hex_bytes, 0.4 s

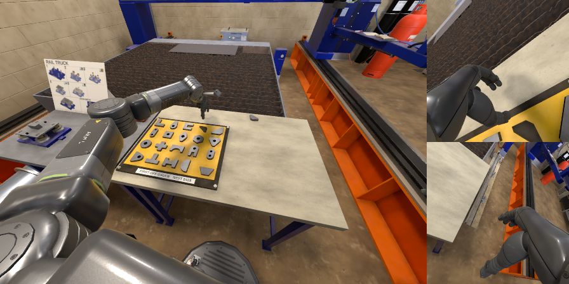R 486 330 87, 0 100 0, 34 0 94, 96, tips 15 -12 123, 21 106 124, 4 106 125, -13 107 122, -28 104 102. L -52 464 656, 0 100 0, -21 0 -98, 53, tips 15 -12 125, 24 -81 125, 6 -81 126, -10 -40 66, -21 -39 59. Base. Head 20 45. Camera 1392, -1 73 68, 100 1 0

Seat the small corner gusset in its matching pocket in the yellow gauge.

7FC7F97FF8008008000008008008008008008008008008008008008008008008008038077FA8008008007098008008008008008008008008008008008008008008008B6C4C4CD800800
